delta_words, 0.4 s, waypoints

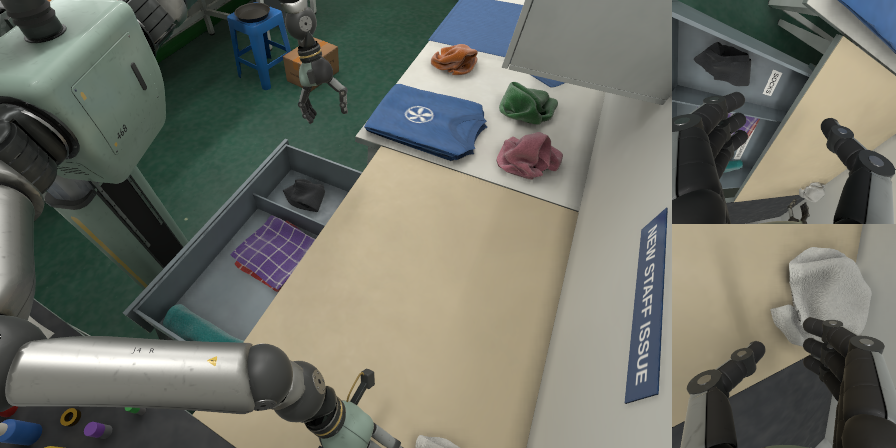R 32 727 37, 47 84 -28, 73 -55 -41, 40, tips 0 -29 144, 23 28 147, 0 28 147, -23 28 147. L -54 640 861, 22 95 -23, 96 -25 -11, 80, tips 0 49 145, 23 -48 147, 0 -48 147, -23 -48 147. Base. Camera 1592, -4 81 59, 100 4 0

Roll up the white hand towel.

R right 7 down 10 near 2 tipaway 0 open 1t500500500i500500500m500500501r500500501 L right 0 tipaway 0 open 1t500500500i500500500m500500500r500500500
